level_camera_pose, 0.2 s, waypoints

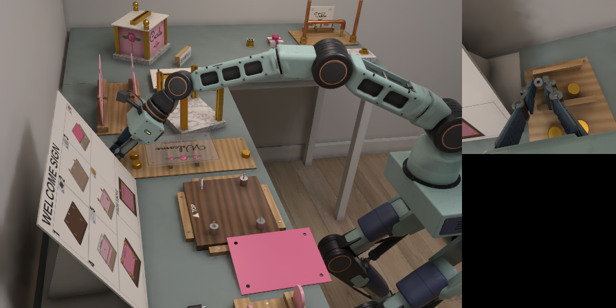R -274 728 988, -66 73 -18, -27 -1 96, 18. Base. Camera 761, 3 57 82, 100 -6 0
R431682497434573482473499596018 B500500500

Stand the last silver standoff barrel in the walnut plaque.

R432682497434573482473499596008
